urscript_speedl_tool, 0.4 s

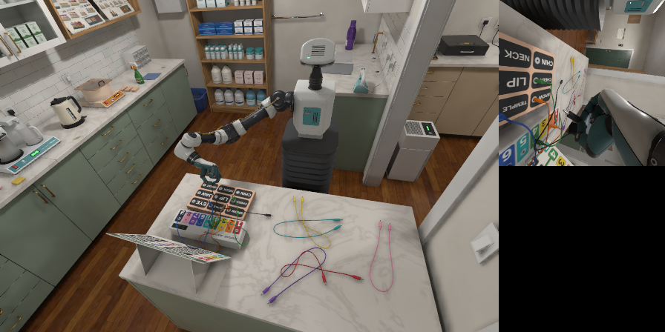R -247 815 766, 17 60 -78, 98 1 22, 0, tips 17 38 106, 19 53 109, 7 45 63, -10 43 56, -22 42 51. Base. Camera 1898, -6 68 73, 100 9 0

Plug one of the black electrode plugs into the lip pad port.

speedl(in_tool([0.146, -0.017, 0.041, -0.07, 0.03, -0.03]), a=5)
rq_move(255)
set_thumb([0.000, 0.003, -0.001])
set_index([0.000, 0.000, 0.000])
set_middle([0.000, 0.000, 0.000])
set_ring([0.000, 0.000, 0.000])
set_little([0.000, 0.000, 0.000])
set_base([0.000, 0.000, 0.000])
